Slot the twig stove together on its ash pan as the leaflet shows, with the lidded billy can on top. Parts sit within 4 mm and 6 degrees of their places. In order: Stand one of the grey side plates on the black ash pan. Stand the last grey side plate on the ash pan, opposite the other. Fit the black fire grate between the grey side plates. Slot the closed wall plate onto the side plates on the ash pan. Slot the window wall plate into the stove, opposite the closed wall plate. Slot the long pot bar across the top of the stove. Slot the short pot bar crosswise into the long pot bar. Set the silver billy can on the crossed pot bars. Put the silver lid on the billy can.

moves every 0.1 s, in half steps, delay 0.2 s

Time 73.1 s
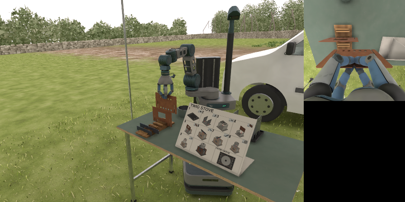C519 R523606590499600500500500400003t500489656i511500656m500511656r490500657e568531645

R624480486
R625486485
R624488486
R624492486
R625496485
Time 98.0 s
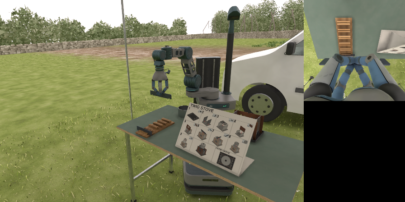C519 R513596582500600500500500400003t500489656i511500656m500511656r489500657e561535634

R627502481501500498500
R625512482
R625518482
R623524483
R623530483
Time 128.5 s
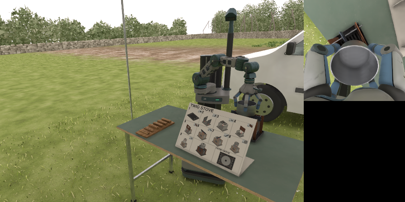C519 R655621563500600500413500550112t500435657i565500658m500565658r435500658e624552628

Rt500499500i501500500m500501500r499500500
Rt500497500i503500500m500503500r497500500
Rt500495500i505500500m500505500r495500500
R500498500t500489500i511500500m500511500r489500500
R500484500t500491500i508500500m500508500r491500500
R500466500t500495500r495500500
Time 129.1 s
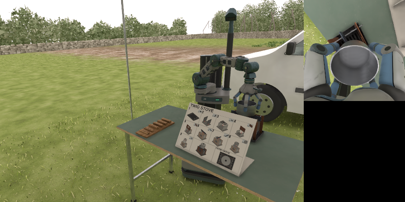C519 R655621563500600500414500550121t500430657i570500658m500570658r430500658e624552628

R500444500
R497426501t500506500i495500500m500495500r505500500
R499416502t500512500i489500500m500489500r511500500
R495418507t500512500i489500500m500489500r511500500e514470505
R485438521t500512500i489500500m500489500r511500500e500462522
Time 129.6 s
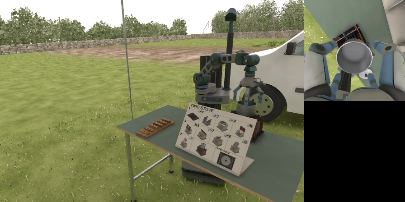C519 R654608563500600500413500550129t500426658i574500658m500574658r426500658e624549629

R473466539502498501500t500512500i489500500m500489500r511500500e481458541
R455496561t500512500i489500500m500489500r511500500e457458562
R445520576500498500500t500512500i489500500m500489500r511500500e439460577
R438538586500498500500t500512500i488500500m500488500r512500500
R437550588t500512500i488500500m500488500r512500500
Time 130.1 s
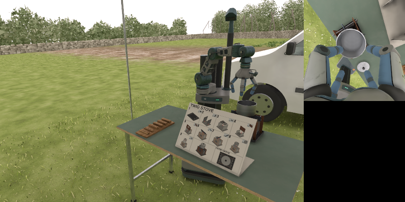C519 R648598573500600500413500549092t500446658i557500658m500557658r443500658e621539637

R439558584503498499500t500512500i487500500m500487500r513500500
R440560583503496499500t500512500i487500500m500487500r513500500
R440562583501496498500t500505500i487500500m500487500r513500500
R441566581500496500500t500506500i494500500m500494500r506500500
R442568579t500501499i497500499m500497499r503500499
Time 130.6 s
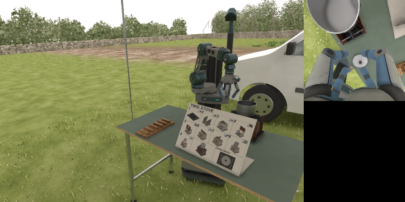C519 R631612595500600500412500547054t500466658i538500658m500538658r462500658e605532658

R444570578502498501500t500505499i494500498m500494498r506500498
R446574574501498498500t500501500i499500500m500499500r501500500
R449578570501498498500t500503500i495500499m500495499r505500499
R459578559t500505498i491500497m500491497r509500497
R469572544500498500500t500499500i499500500m500500501r501500500
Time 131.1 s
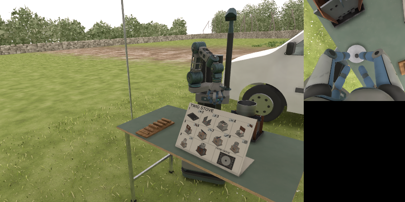C519 R617632616500600500411500545043t500470657i531500657m500531657r469500657e596530674

R482558526i503500501m500503501r497500501
R489540512
R498520503t500499501
R500506500
hold
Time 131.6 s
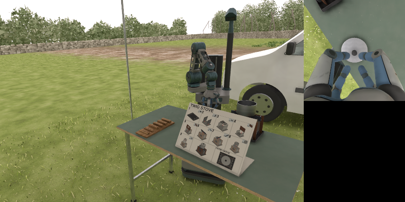C519 R611647624500600500410500544042t500469657i530500657m500530657r470500657e595530673

hold
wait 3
R500516500
R500534500e506514477
R500552500502498501500
R500560500
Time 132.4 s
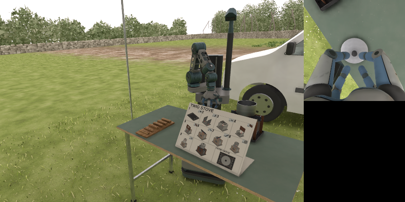C519 R611649624500600500410500544043t500469658i530500657m500531657r469500657e596531672

R501556498
R500546500
R499534502
R500524500t500506499i496500500m500496500r504500500
R500514500
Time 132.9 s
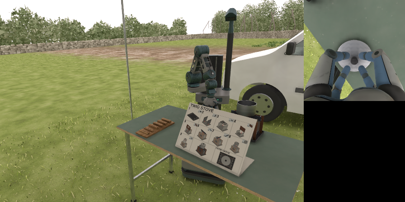C519 R611663624500600501410499543043t500469658i530500657m500531657r469500657e599536660

R500506500t500505500i496500500m500496500r504500500
Rt500504500i496500500m500496500r504500500
Rt500504500i496500500m500496500r504500500
Rt500504500i496500500m500496500r504500500
Rt500504500i496500500m500496500r504500500
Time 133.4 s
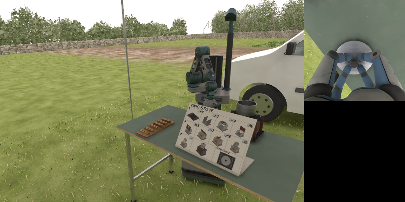C519 R611666624500600501410500543030t500477657i525500657m500525657r475500657e600538657

Rt500504500i496500500m500496500r504500500
Rt500504500i496500500m500496500r504500500
Rt500499500i496500500m500501500r504500500
Rt500499500i495500500r499500500
Rt500509496i488500494m500486494r513500494
Rt500519490i475500485m500472485r526500485
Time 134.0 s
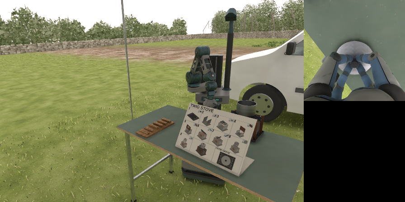C519 R611666624500600501410500543023t500481658i520500658m500522658r480500658e600538658

Rt500519490i474500483m500472484r528500483
Rt500516491i476500485m500475486r525500485
hold
Ri477500486
hold
R500496500
R500480500
R500460500
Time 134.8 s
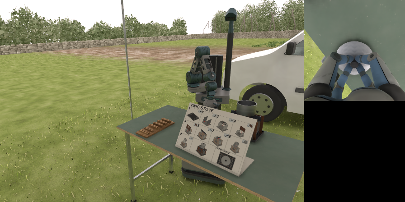C519 R611666624500600501410500543017t500483656i517500657m500519657r481500657e600538658

R500432500
R501410498500502500500t500517491i475500484m500473484r527500484
R506396492t500519489i472500481m500470481r530500481
R513390482500502500500t500521487i469500479m500467478r533500478
R521388470t500522487i468500478m500466477r534500477
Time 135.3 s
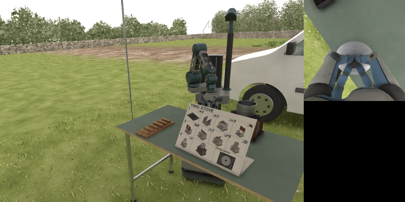C519 R611650624500600500410500544017t500483656i517500657m500519657r481500657e597532669

R529392462502502501500
R538402449502504501500
R546410437
R551422426500502500500
R556432419500502500500
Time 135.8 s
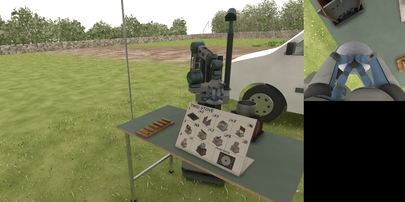C519 R618622614500600500411500546017t500484656i517500657m500519657r481500657e595529678

R562444414500504500500
R566454409
R567460407500502500500
R568464406500502500500e555528407
R568468406499504502500e562534407
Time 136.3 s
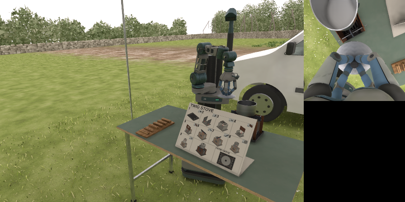C519 R633606592500600500412500548017t500484656i517500657m500519657r481500657e605531661

R566472409e567538410
R563478417e572534421
R553486427498502499500e573522434
R539500447e561510455
R527510468e542504475
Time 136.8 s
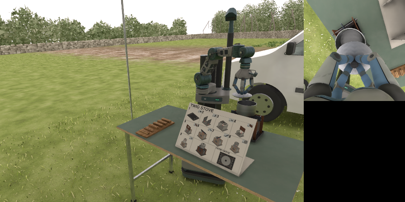C519 R650598569500600501413499550017t500484656i517500657m500519657r481500657e621540637

R512510486
hold
hold
hold
R500500500
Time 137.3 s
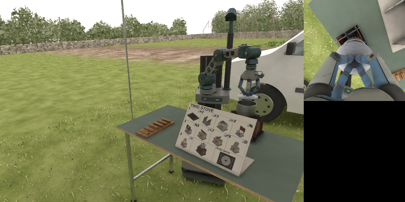C519 R655599563500600500413500550017t500484656i517500657m500519657r481500657e630542629

Rm500465476r534500476
hold
hold
R501518498502500501500
R499536497e486532488
R498540499e485542490
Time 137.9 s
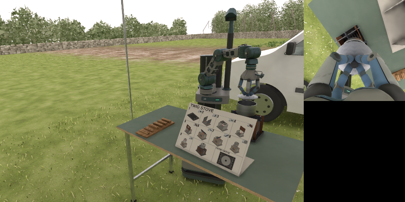C519 R655599563500600500413500550017t500484656i517500657m500519657r481500657e630542630

R497534501502500501500e488538492
R502524501e493532493
R501520498500498500500
R498514499
R499512502
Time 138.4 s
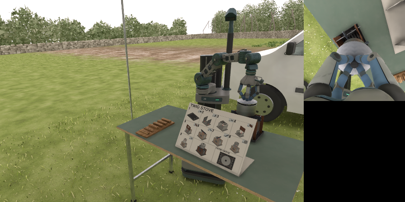C519 R655608562499600502413498550017t500484656i517500657m500519657r481500657e627550627

R500514500
R498514499
R500512500
hold
hold
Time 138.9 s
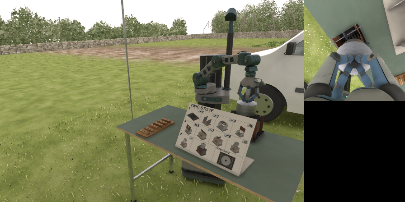C519 R655610562499600501413499549017t500484656i517500657m500519657r481500657e627553627

R498510499t500519489i472500482m501468479r531500480
R498508499t500513493i481500489m500478487r521500488
R498506499t500504498i493500497m500492497r507500497
R498504499t500499500i501500500m500501500r499500500
Rt500497500i503500500m500503500r497500500
Rt500496500i505500500m500505500r496500500
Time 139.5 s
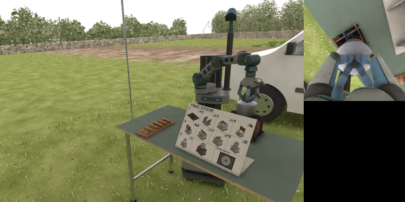C519 R655610562499600501413499549019t500482657i518500657m500520657r480500657e627553627

Rt500488500i512500500m500511500r489500500
R500498500t500487500i514500500m500509500r488500500
R500484500t500488500i513500500m500505500r488500500
R500466500t500497500i505500500r497500500
R502452501t500502501i499500501r502500501
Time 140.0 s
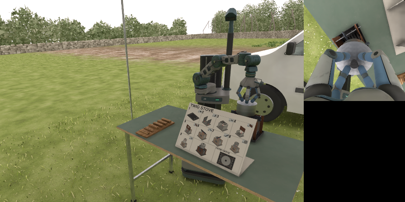C519 R654610562499600501413499549042t500469657i530500657m500530657r469500657e627553627

R503448507
R505452528
R510460553r501500500
R512474574i499500500
R515490584e468492556
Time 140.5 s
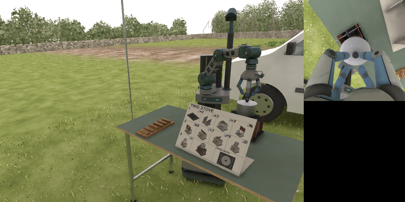C519 R655598566500600501413499549043t500469657i531500658m500531657r469500658e630542630

R513498587e465504554
R513500590e467510555
R516500579
R513502558
R509502533
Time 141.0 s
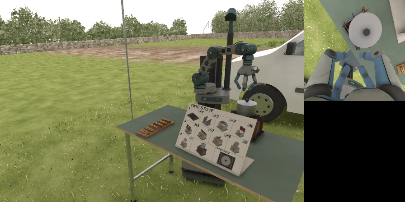C519 R659596588499600500413499549042t500469657i531500658m500531657r469500658e623538646

R503500514
hold
hold
hold
hold
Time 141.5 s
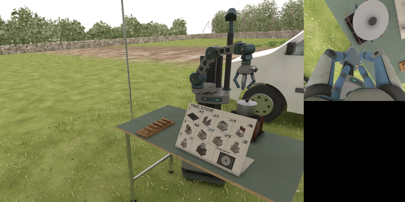C519 R661596594499600501413499549042t500469657i531500658m500531657r469500658e621539651

R500500500
hold
hold
hold
hold
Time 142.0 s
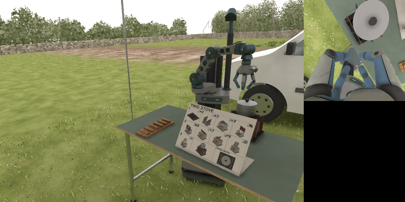C519 R661596594499600501413499549042t500469657i531500658m500531657r469500658e621539651

hold
hold
hold
hold
hold
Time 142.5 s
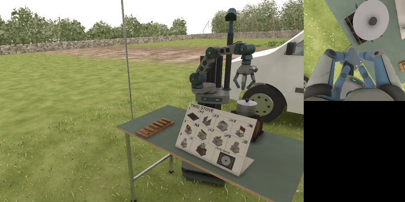C519 R661596594499600501413499549042t500469657i531500658m500531657r469500658e621539651

done
